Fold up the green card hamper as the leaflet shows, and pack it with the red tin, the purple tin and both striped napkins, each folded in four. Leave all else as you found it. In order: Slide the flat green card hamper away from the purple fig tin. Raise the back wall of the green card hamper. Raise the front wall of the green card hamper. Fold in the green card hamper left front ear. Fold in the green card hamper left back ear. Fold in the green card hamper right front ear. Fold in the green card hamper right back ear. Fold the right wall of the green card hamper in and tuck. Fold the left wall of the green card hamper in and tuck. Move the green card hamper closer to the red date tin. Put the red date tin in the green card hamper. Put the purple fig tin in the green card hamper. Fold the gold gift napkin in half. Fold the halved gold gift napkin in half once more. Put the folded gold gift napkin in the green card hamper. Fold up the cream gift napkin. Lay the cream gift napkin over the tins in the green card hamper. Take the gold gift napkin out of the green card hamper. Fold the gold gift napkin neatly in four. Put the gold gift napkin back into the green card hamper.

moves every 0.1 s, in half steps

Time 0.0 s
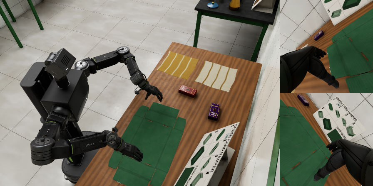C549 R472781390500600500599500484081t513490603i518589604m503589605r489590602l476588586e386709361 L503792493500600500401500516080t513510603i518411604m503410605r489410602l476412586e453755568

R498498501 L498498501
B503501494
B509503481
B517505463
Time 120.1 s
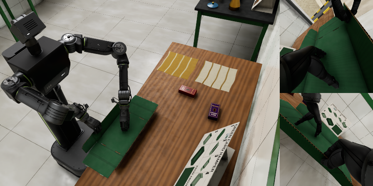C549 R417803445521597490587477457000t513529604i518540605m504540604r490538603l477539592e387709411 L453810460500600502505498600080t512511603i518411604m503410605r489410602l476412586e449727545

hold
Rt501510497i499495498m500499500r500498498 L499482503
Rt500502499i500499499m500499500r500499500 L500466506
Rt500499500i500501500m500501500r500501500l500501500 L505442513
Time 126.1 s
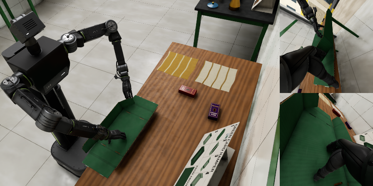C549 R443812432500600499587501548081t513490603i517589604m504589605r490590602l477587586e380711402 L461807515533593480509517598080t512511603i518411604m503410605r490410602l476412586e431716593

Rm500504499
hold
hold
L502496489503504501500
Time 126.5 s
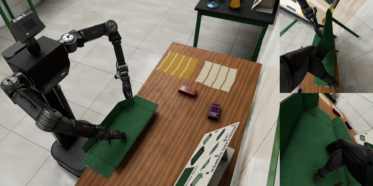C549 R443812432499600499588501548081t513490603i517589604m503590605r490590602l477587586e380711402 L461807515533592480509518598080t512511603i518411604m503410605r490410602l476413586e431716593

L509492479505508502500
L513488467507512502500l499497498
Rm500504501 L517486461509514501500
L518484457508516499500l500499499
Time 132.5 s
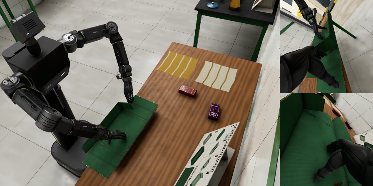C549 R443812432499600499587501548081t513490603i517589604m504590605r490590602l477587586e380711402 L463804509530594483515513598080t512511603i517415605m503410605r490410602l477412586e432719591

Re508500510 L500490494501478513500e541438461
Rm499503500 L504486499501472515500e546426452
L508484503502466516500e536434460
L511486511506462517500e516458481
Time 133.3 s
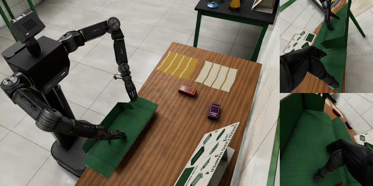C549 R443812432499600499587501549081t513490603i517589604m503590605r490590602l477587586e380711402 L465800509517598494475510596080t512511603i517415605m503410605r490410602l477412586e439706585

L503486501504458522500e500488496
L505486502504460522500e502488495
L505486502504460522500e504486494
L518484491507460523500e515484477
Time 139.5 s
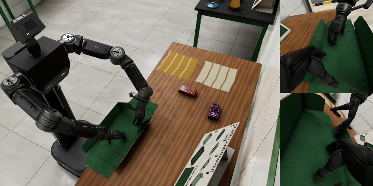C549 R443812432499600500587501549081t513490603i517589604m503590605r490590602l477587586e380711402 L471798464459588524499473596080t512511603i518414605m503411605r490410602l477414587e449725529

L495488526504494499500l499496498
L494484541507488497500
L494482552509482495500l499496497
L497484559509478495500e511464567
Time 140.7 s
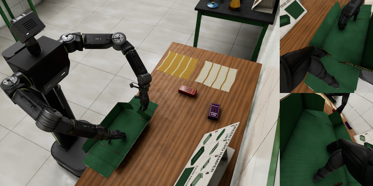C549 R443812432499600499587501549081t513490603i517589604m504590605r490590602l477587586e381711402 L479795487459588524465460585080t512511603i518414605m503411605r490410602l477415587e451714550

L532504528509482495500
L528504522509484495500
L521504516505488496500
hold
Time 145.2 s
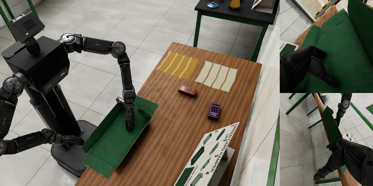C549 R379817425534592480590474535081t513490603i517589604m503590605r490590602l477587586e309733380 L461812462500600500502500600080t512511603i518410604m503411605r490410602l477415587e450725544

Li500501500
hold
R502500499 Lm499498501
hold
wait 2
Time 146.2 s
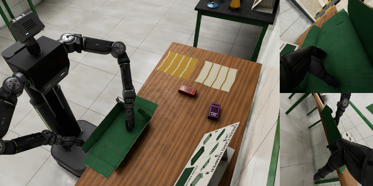C549 R381816422534592480590474535081t513490603i517589604m503590605r490590602l477587586e309732380 L461812462500600500502500600080t512511603i518411604m503411605r490410602l477414587e450725544

R528478455498494501500 Lm499497501
R534476455496492501500
R539476457494488502500e508470488
R543474460494484502500e517470489
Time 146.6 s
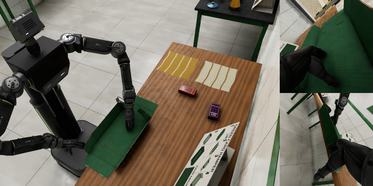C549 R386813415534592479588476540081t513490603i517589604m503590605r490590602l477587586e308728378 L461812462500600500502500600080t512511603i518411604m503411606r490410602l477414587e450725544

R547474465493482503500e524472489
R549474471493482505500l499502499 Lm499496500
R552474478493482505500l498502499
R554474484493480505500
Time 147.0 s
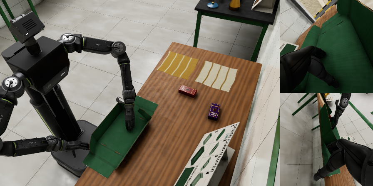C549 R393809410534592480584480550081t513490603i517589604m503590605r490590602l477588586e312723377 L461812462500600500502500600080t512511603i518411604m503411605r490410602l477414587e450725544

R557476491491480504500l498502499
R559478497491480504500
R559478503491480505500
R559478507491478505500 Lm499496500
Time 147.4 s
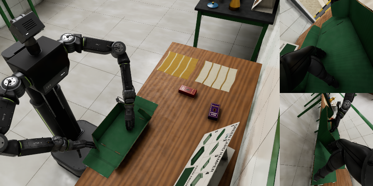C549 R403805409534592479578484560081t513490603i517589604m504589605r490590602l475589585e321719375 L461812462500600500502500600080t512511603i518411604m503411605r490410602l477414587e450725544

R558478512491478505500l501499500
R558480516491478505500l501499501
R556484523493480505500
R553486531493482505500
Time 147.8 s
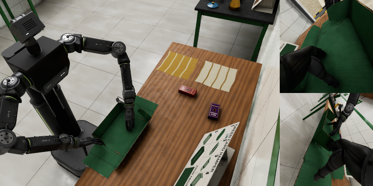C549 R412802412534592479571489570081t513490603i517589604m504589605r490590602l476588585e334713375 L461812462500600500502500600080t512511603i518411604m504411605r490410602l477414587e450725544

R547490538494486502500 Lm499496500
R544492543494488502500m499501500
R539496547494488502500
R533498552495488504500
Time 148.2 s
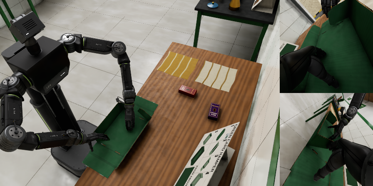C549 R419801419534592479566492575081t513490603i517588605m503590605r490590602l476588586e345710378 L461812462500600500502500600080t512511603i518411604m504410605r490410602l477414587e450725544

R525502555497488503500e566490526
R516506558496488501500i501502499m501500500e559490525
R509508557496488501500e552496525
R503510552496490501500
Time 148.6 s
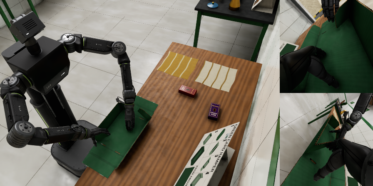C549 R421802428534592479561495579081t513490603i518589604m504590605r490590602l476588586e355709382 L461812462500600500502500600080t512511603i518411604m504410605r490410602l477414587e450725544

R496510546497492503500 Lm498496501
R494510539498494501500
R493510531i500501500
R493508520500498500500
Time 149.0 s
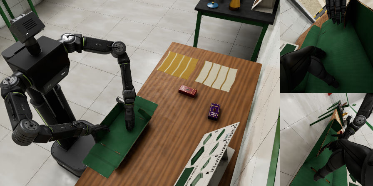C549 R421804434535591479559496581081t513490603i518590604m504590605r490590602l476588586e360709384 L461812462500600500502500600080t512511603i518411604m503410606r490410602l477414587e450725544

R498500505e497506499
R502492489i500499500e486502492
R504486471502504499500e478494487
R505482457502506499500e470492484
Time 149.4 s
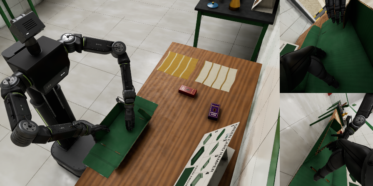C549 R421803432534592479559496581081t513490603i518589604m504590605r490590602l476588586e359710384 L461812462500600500502500600080t512511603i518411604m503410606r490410602l477414587e450725544

R501484448504510499500e462492480 Lm498496500
R497486443504510499500e455498479
R490490442505512496500e451502478
R482494443505512496500e446502478
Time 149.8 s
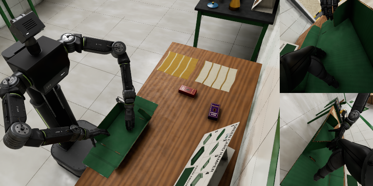C549 R420800423534592479564493577081t513490603i518589604m504590605r490590602l476588586e352709380 L461812462500600500502500600080t512511603i518411604m503410605r490410602l477414587e450725544

R472498444505512496500e440508478
R465502449504512499500e436514479
R461506453504512499500e430516480
R458508456504512499500e432518483
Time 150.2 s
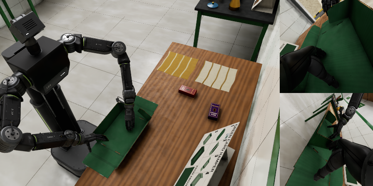C549 R415801415534592479568491572081t513490603i518589604m504590605r490590602l476588586e342711377 L461812462500600500502500600080t512511603i518411604m503410605r490410602l477414587e450725544

R456508463505514496500e433520487
R455510472505514496500e432524490
R460510479505514496500e437522492
R464512484506514498500
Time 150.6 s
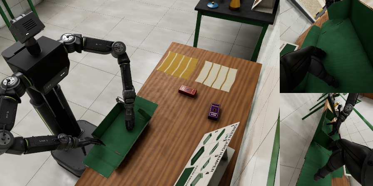C549 R408802411535591479573487567081t513490603i518590604m504590605r490590602l476588586e331714375 L461812462500600500502500600080t512511603i518411604m503410605r490410602l477414587e450725544

R468510489506512498500 Lm499496499
R474508493504510499500
R483506496
R490504497502504499500
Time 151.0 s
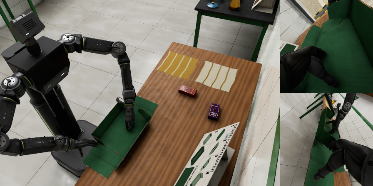C549 R404803410534592479577485563081t513490603i518590604m504590605r490590602l476588586e325717375 L461812462500600501502499600080t512511603i518411604m503410604r490410602l477414587e450726544

Lm499496501
hold
hold
hold
R502498499501504502500
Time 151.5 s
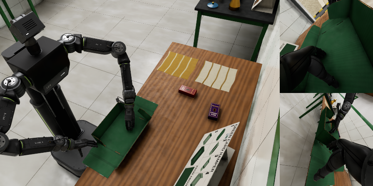C549 R404804410534592480577485562081t513490603i518590604m504590605r490590602l476588586e324717375 L461812462500600500502500600080t512511603i518411604m503410605r490410602l477414587e450725544

R502496499504510505500
R502492499509518507500 Lm499496501
R501490497512526510500
R502488495515532511500e504490499
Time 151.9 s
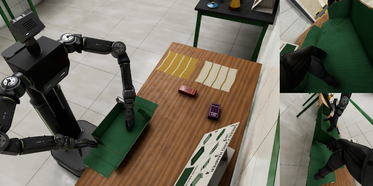C549 R404802409529594481584485553081t513490603i518590604m504590605r490590602l476588586e325716375 L461812462500600500502500600080t512511603i518411604m503410605r490410602l477414587e450725544

R502486493516536513500e497494499
R502484493518538514500e498498501
R502484493519540516500e496498500
R502486493519540516500e500498500
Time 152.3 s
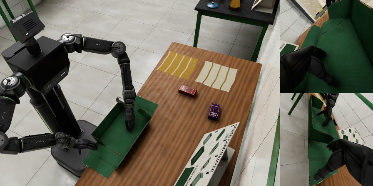C549 R404800408517597486594488533081t513490603i518590604m504590605r490590602l476588586e325715375 L461812462500600500502500600080t512511603i518411604m503410606r490410602l477414587e450725544

R502486493518540514500e502496499
R502486495518538514500e504492499
R504484494518538514500
R503486492519538516500
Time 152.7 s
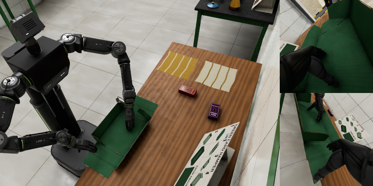C549 R404798407507600493599494511081t513490603i518590604m504590605r490590602l476588586e325714374 L461812462500600500502500600080t512511603i518411604m503410606r490410602l477414587e450725544

R511486489517538517500
R536486477515536522500
R566484466514534525500e574478508 Lm498496499
R592484456513530529500
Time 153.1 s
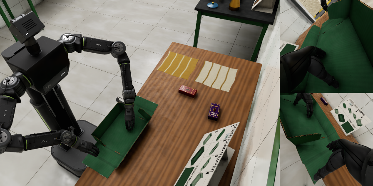C549 R410796404494600502599506491081t513490603i518590604m504590605r490590602l476588586e331711375 L461812462500600500502500600080t512511603i518411604m503410605r490410602l477414587e450725544

R607484448512530532500
R612482446512528532500 Lm499496500
R615480447512528532500
R615480447511528530500 Lm499496501
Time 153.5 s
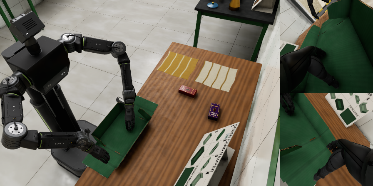C549 R427794395477597511594525477081t513490603i518590604m504590605r490590602l476588586e350707379 L461812462500600500502500600080t512511603i518411604m503410604r490410602l477413587e450725544

R615482449511528530500
R612494451510524526500
R602508454509520522500
R578534464
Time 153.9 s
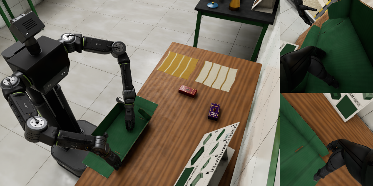C549 R444793387465592520586540467081t513490603i518590604m504590605r490590602l476588586e368712390 L461812462500600500502500600080t512511603i518411604m504410605r490410602l477413586e450725544

R552554474502508506500
R523566487
R503566497500502500500 Lm498497501
R492556501
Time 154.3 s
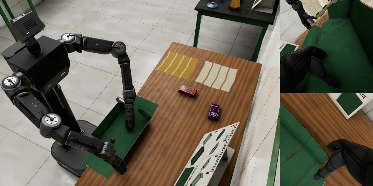C549 R449802385464591522584542466081t513490603i518590604m504590605r490590602l476588586e378723401 L461812462500600500502500600080t512511603i518411604m504410605r490410602l477413586e450725544

R489544504
R490528502
R494516502
hold
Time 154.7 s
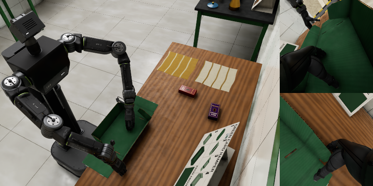C549 R447806386464591522584542466081t513490603i518590604m504590605r490590602l476588586e378727403 L461812462500600500502500600080t512511603i518411604m503410605r490410602l477413586e450725544

hold
hold
R489496498
R478492500
R464486501502496499500e465464447
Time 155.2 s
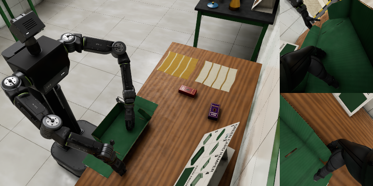C549 R446806386464591521584541466081t513490603i518590604m504590605r490590602l476588586e376726401 L461812462500600500502500600080t512511603i518411604m503410605r490410602l477413586e450725544

R455482505504494499500
R450476509506488498500 Lm498498500
R448474516510484498500
R450472521512480498500
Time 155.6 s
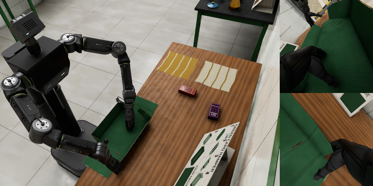C549 R439803387464591521586541471081t513490603i518590604m504590605r490590602l476588586e369719392 L461812462500600500502500600080t512511603i518411604m503410605r490410602l477413586e450725544

R455472528513476499500i500499501
R462472534513476499500
R466474541513476499500
R472476545514476497500
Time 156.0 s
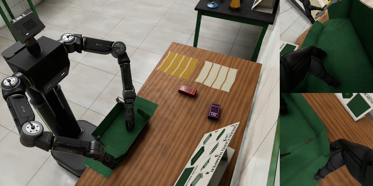C549 R433799392462590522590542485081t513490603i518590604m504590605r490590602l476588586e362716386 L461812462500600500502500600080t512511603i518411604m503410605r490410602l477413586e450725544

R480478548514476497500 Lm499498501
R488480552514476497500
R494482556514474497500i500499500
R503486557514474497500
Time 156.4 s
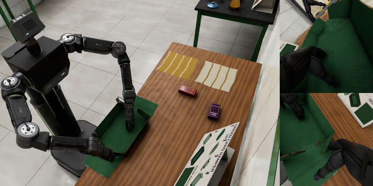C549 R430795400461589523592540500081t513490603i517589604m504590605r490590602l476588586e359715384 L461812462500600500502500600080t512511603i518411604m503410605r490410602l477413586e450725544

R509488557514476497500e514506509
R513490557514478497500e525508514
R517492556512478498500
R521496554511478496500i501501500
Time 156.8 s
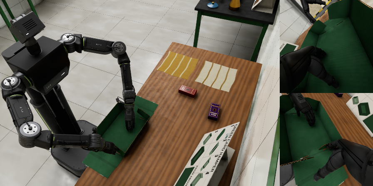C549 R432794409459588524591538514081t513490603i517588604m504590605r490590602l476588586e361716386 L461812462500600500502500600080t512511603i518411604m503410605r490410602l477413586e450725544

R526500552511478496500 Lm499498501
R532502550510480494500i501501499
R537504546510480494500i501500500
R540508538510480494500
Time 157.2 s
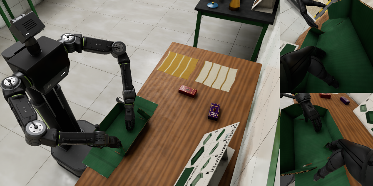C549 R437794417459588525590535527081t513490603i518589604m504590605r490590602l476588586e366720390 L461812462500600500502500600080t512511603i518411604m503410605r490410602l477413586e450725544

R543510533510480494500i500501500
R542514527509480495500i499500500 Lm499498501
R542512520509482495500
R538514515507486495500
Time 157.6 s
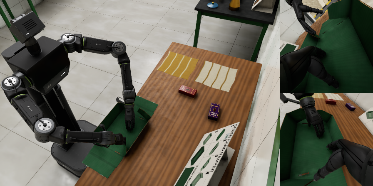C549 R444795421458588525587530539081t513490603i518589604m504590605r490590602l476588586e373725397 L461812462500600500502500600080t512511603i518411604m503410605r490410602l477413586e450725544

R532512511505490496500
R524510508503492497500
R517506504
R504500499
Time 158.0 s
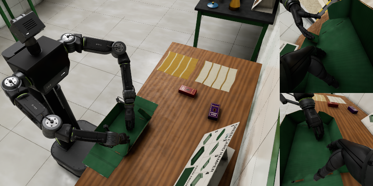C549 R448797423459588525585528544081t513490603i517589604m504590605r490590602l476588586e378728404 L461812462500600500502500600080t512511603i518411604m504410605r490410602l477413586e450725544

R490492495498504501500
R472486489494510502500
R457482484493514503500e461466442 Lm498499501
R448482477491518505500
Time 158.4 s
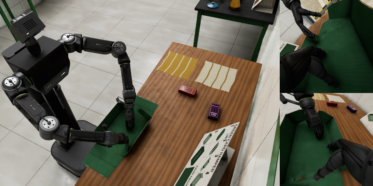C549 R446796422459588524587530540081t513490603i517589604m504590605r490590602l476588586e374725399 L461812462500600500502500600080t512511603i518411604m504410605r490410602l477413586e450725544

R446484471491522505500l500501499
R448486466492524507500
R453488460492524507500l501500500
R459494454490522508500l500500501
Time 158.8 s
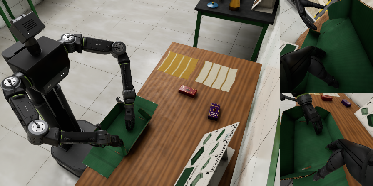C549 R437793417459588525590534527081t513490603i517589604m504590605r490590602l476589585e366720390 L461812462500600500502500600080t512511603i518411604m503410605r490410602l477413586e450725544

R465496449490522506500
R472502449490520506500
R479502450491520505500
R484504453491518505500e490486491
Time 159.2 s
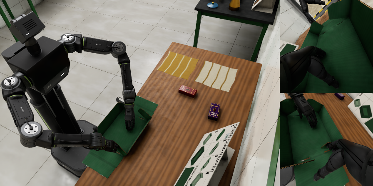C549 R433793409459588525591538515081t513490603i517589604m504590605r490590602l477586587e361717386 L461812462500600500502500600080t512511603i518411604m503410605r490410602l477413586e450725544

R487504460493516505500
R491504465493514505500
R494504472495512504500
R495502482
